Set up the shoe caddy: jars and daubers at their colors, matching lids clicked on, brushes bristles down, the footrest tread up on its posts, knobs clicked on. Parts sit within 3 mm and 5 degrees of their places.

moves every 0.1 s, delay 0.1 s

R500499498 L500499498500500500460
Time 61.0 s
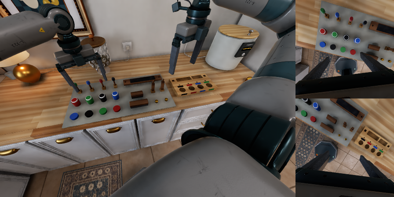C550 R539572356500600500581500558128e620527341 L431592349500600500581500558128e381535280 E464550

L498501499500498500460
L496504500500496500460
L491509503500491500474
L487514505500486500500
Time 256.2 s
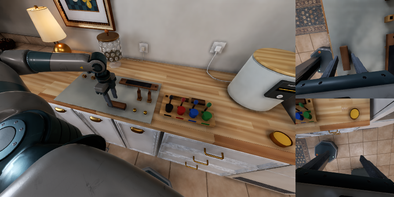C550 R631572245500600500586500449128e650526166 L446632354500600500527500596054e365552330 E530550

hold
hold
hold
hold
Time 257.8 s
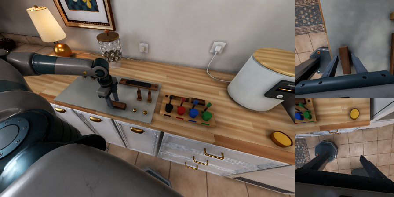C550 R631572245500600500586500449128e650526165 L446639354500600500527500596054e366553332 E530550

L500499499500500500460
L500499499500500500460
L500499499500500500465
hold
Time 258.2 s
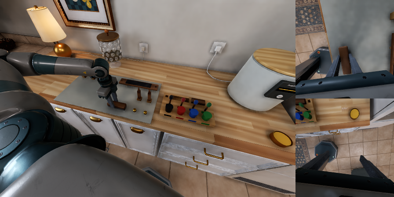C550 R631572245500600500586500449128e650526165 L446639354500600500527500596035e366553332 E530550

L500498499
L500492499
L500483499
L501470500
L504459500e500491500
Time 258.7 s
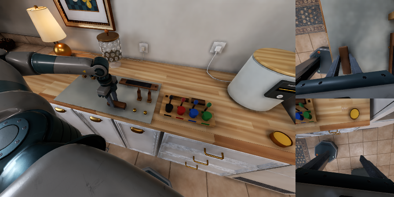C550 R631572245500600500586500449128e650526165 L447636354500600500527500596035e366553332 E530550

L515450501e509486510
L527446502e521479523
L541448504500500500500
L551453505
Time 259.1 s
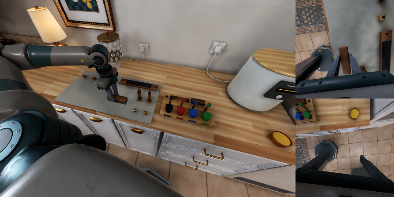C550 R631573245500600500586500449128e650527166 L454620355500600500527500596035e371548337 E530550

L559461506
L565469507
L568478507
L570484507e568475541
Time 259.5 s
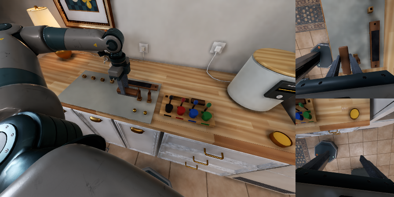C550 R631573245500600499586500449128e650527165 L470610357500600500527500596035e383541348 E530550

L571490507
L572493507
L572496507
L571498507
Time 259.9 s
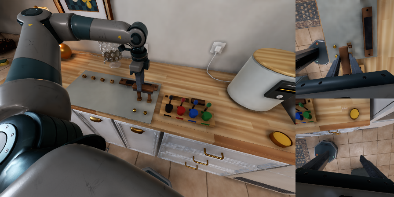C550 R631572245500600499586500449128e650527165 L493606360499600500526500596035e405534360 E530550

L572499507e573493520
L571500507e573492515
L571500508
L571499508
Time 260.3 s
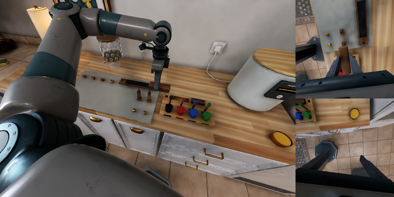C550 R630572245500600499586500449128e650527165 L516606362499600499527501596035e428531367 E530550

L571499508
L569500508
L561505507
L550510506
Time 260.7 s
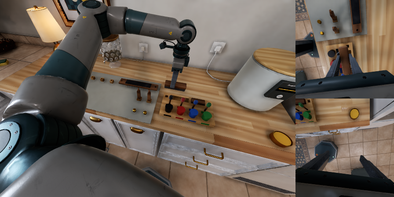C550 R630572245500600500586500449128e649527165 L541607365499600499526501596035e456530369 E530550

L533514504
L518515502
L506511501
hold
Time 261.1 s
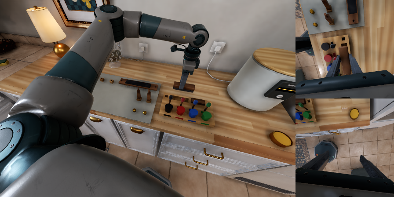C550 R630572245500600500586500449128e649527165 L549611366500600500527500596035e464533368 E530550

hold
hold
hold
hold
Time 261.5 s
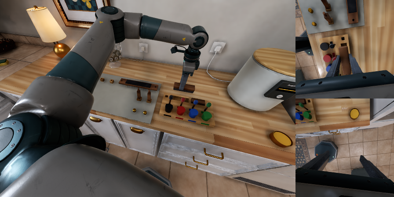C550 R630572245500600500586500449128e649527165 L550612366500600500527500596035e465534368 E530550

hold
L498499500
hold
L498499500
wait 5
L498507499
L498516499
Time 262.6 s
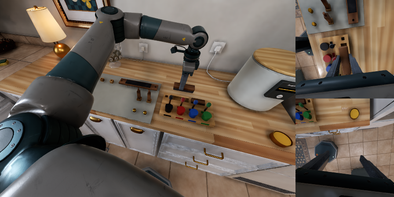C550 R630572245500600500586500449128e649527165 L549612366500600500527500596035e464534369 E530550

L497532499e504516502
L498543500
L498548500
L499547499
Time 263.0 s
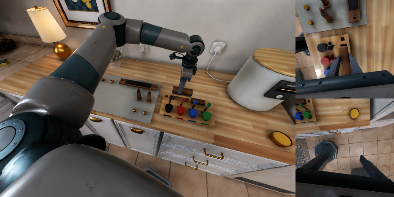C550 R630573245500600500586500449128e649527165 L549624366500600500527500596035e465540369 E530550

L499538499
L498531499
L498523499
L498518500
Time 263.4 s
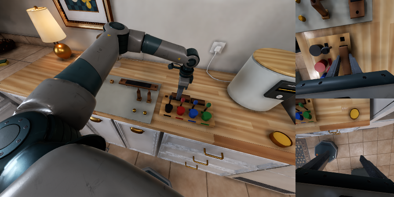C550 R630573245500600500586500449128e649527165 L549635366500600500527500596035e466546369 E530550

L498512500
hold
hold
hold
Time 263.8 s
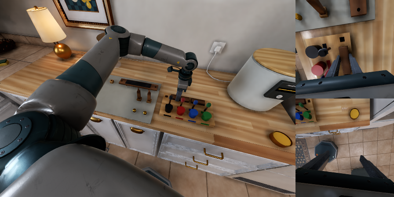C550 R630573245500600500586500449128e650527165 L549639366500600500527500596035e467549370 E530550

L499501499500500500515
hold
hold
hold
L498494500
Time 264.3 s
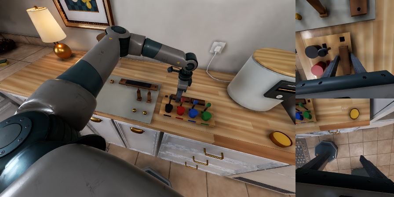C550 R630573245499600500586500449128e649527165 L549639366500600500527500596050e467549370 E530550

L498487500
L499475500
L499463499
L497455499
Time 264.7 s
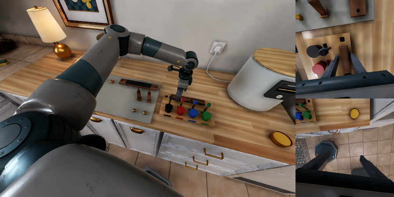C550 R630573245500600500586500449128e649527165 L549636366500600500527500596050e466548370 E530550

L492455499e492474499
L479459499e481475500
L462466499e465478501
L445472498
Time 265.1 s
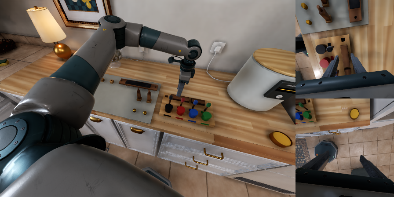C550 R630573245499600500586500449128e649527165 L547623366500600500527500596050e463539370 E530550

L433477498
L427481497
L425484497
L427488497
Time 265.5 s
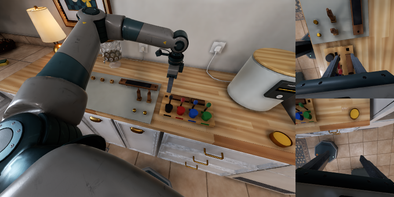C550 R630572245499600500586500449128e650527165 L529615366501600500527499596050e444534370 E530550

L432493497e435499488
L443500497
L459507498
L475510498
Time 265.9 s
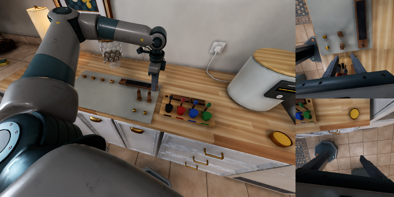C550 R630572245499600500586500449128e650527165 L508612365501600500527499596050e423534366 E530550

L487509499
L495505499
hold
hold
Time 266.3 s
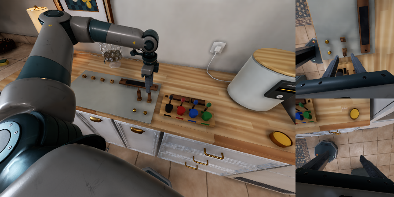C550 R630572245500600500586500449128e650527165 L502615365500600500527500596050e417536365 E530550

hold
hold
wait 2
L499505500500501500488
L499512500
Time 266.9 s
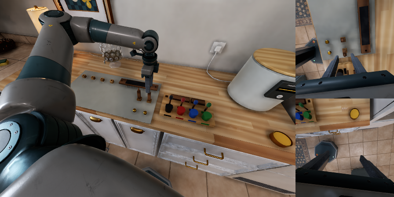C550 R630572245500600500586500449128e650527165 L502615365500600500527500596050e417536365 E530550

L499522499
L499529499
L499533499
L499533500
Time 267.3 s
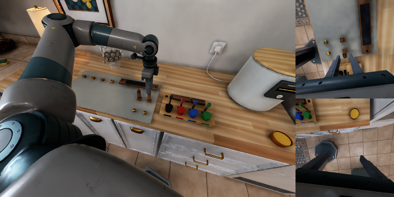C550 R630572245500600500586500449128e650527165 L502620365500600500527500596038e418539366 E530550

L499528499e502511502
L499521500e504508502
L499512499
hold
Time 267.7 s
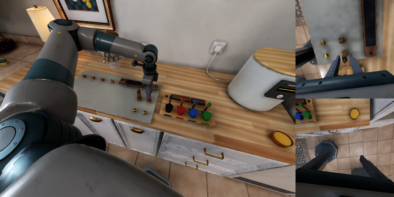C550 R630572245500600500586500449128e650527165 L502629365500600500527500596038e419543366 E530550

hold
hold
hold
L499499499500500499462
hold
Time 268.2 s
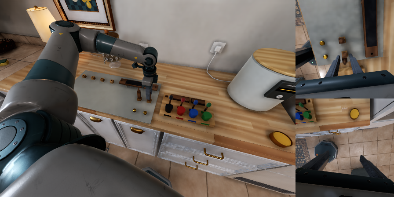C550 R630573245500600500586500449128e650527165 L502632365500600500527500596038e419544367 E530550

hold
hold
L499496500
L499488500
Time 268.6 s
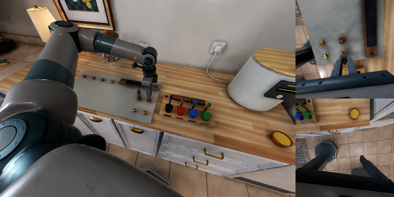C550 R630572245500600500586500449128e650527165 L502632365501600500527500596017e418544366 E530550

L499475500
L499461499
L499450499
L499445499
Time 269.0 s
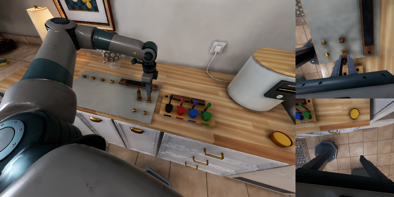C550 R630572245500600500586500449128e650527165 L502624365501600500527500596017e418541366 E530550

L503448499500500501500e503472497
L510456498
L525466496
L542475494
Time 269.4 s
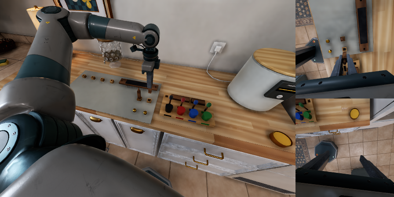C550 R630572245500600500586500449128e650527165 L504608365500600500527500596017e418533365 E530550

L558483492
L568489491
L572493490e574491507
L573495490e575493503
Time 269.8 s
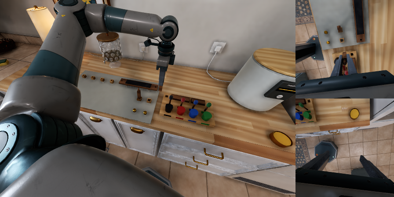C550 R630572245500600499586500449128e650527165 L524602362499600500527501596017e440528368 E530550

L573495490e574494499
L573495490
L574495490
L574495490
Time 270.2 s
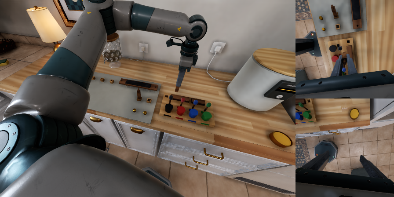C550 R630573245500600500586500449128e650527165 L545601359499600500527501596017e457526368 E530550

L574496490
L573496490
L573496491
L573496491501499498500
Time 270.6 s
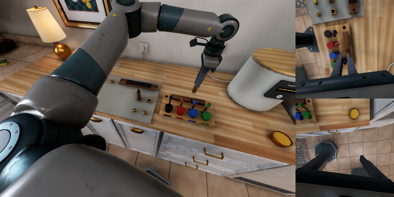C550 R630573245500600500586500449128e649527165 L568600356499600499527501596017e481527363 E530550

L569499491
L562504492
L548509494501500499500
L531513496
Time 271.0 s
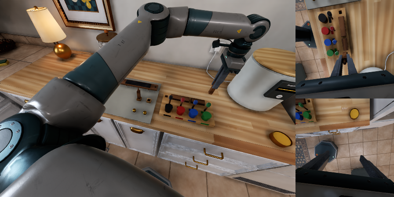C550 R630573245500600500586500449128e649527165 L590601353500600499527501596017e502530354 E530550

L515512499
hold
hold
hold
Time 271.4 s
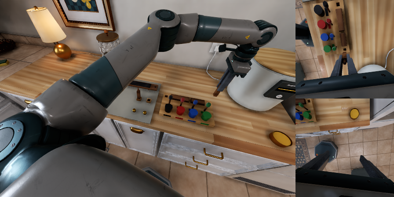C550 R630573245500600500586500449128e649526165 L596604353500600500527500596017e510533350 E530550

hold
L499499499
hold
hold
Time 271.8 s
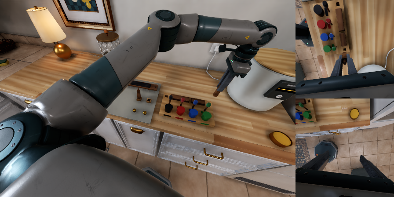C550 R630573245500600500586500449128e649527165 L596604353500600500527500596017e510533350 E530550

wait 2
L498507499
L499516499
L499532500
L499543500e505523500
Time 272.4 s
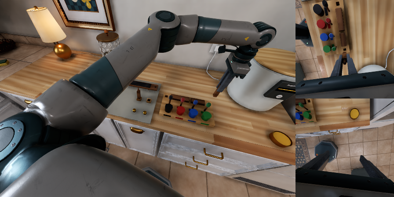C550 R630573245500600500586500449128e649527165 L596607353500600500527500596017e511536350 E530550

L498548500
L498546499
L498538499
L499530499
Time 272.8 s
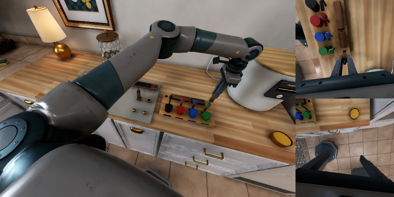C550 R630572245500600500586500449128e649526165 L596620353500600500527500596017e511541350 E530550

L498523499
L499518499
L498512499
hold
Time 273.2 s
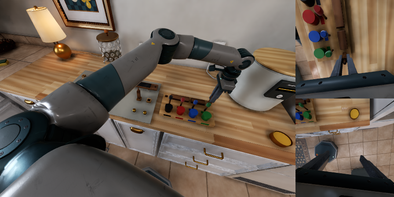C550 R630572245500600500586500449128e649526165 L597630353500600500527500596017e512547350 E530550

hold
hold
L498501500500500500521
hold
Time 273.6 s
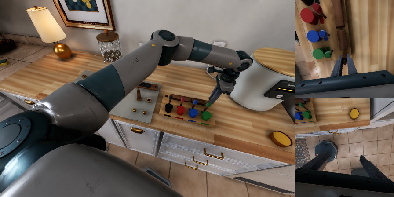C550 R630572245500600500586500449128e649526165 L597630353500600500527500596017e512547350 E530550

hold
hold
L499494499
L499487499
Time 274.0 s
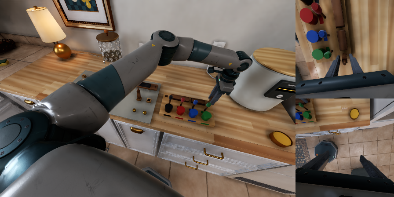C550 R630572245500600500586500449128e649526165 L596631353500600500527500596038e512547350 E530550

L499475499
L498464499
L496457500
L493457500
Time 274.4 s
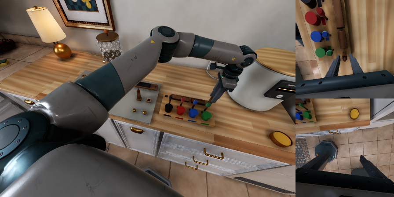C550 R630572245500600500586500449128e649526165 L596624353500600500527500596038e512544350 E530550

L483463502
L468471504
L451480507
L437487509
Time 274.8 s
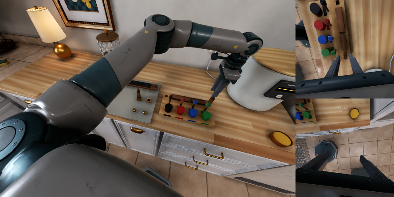C550 R630572245499600500586500449128e649526166 L591612354500600501527499596038e507537353 E530550

L429493510
L426496510
L425498509e433492523
L425499509
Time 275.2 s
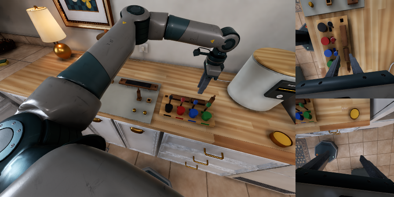C550 R630572245499600500586500449128e649526165 L570610357501600501527499596038e488532362 E530550

L424499509
L424499510
L424499510
L424499510
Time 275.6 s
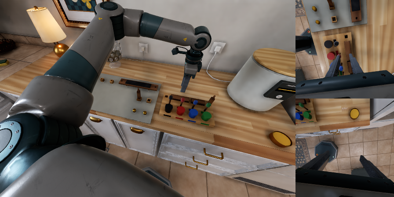C550 R630573245499600500586500449128e649527165 L547610360501600501527499596038e465531368 E530550

L424499509e429501501
L424499509e429501497
L425499510e429502493
L425499510e429504489
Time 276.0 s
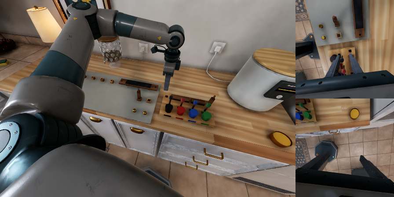C550 R630573245499600500586500449128e650527165 L521610364501600501527499596038e436531368 E530550

L425499510
L425500510
L430502509
L437507507
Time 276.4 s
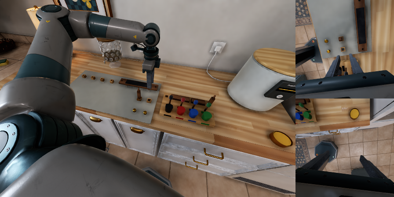C550 R630572245499600500586500449128e650527165 L501609367501600501527499596038e418532365 E530550

L451511505
L468514503
L483513502e488504495
Le498501499
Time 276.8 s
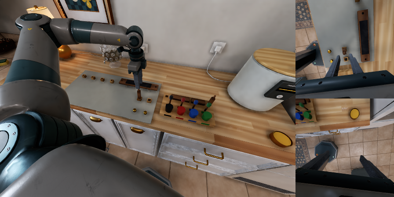C550 R631572245500600500586500449128e650527165 L486613369501600500527500596038e402537359 E530550

hold
L499500499
hold
hold
hold
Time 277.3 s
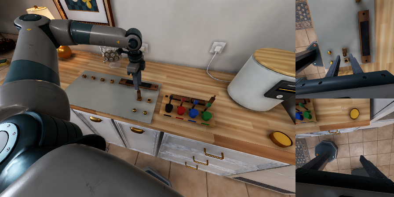C550 R630572245500600500586500449128e650527165 L485615369500600500527500596038e401537359 E530550

hold
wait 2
L500506499
L500513499
L500522499
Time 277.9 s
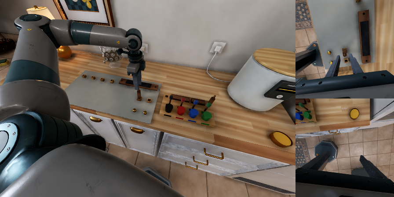C550 R630572245500600500586500449128e650527165 L485615369500600500527500596038e401537359 E530550

L500528500
L499532499
L499533500
L499528499
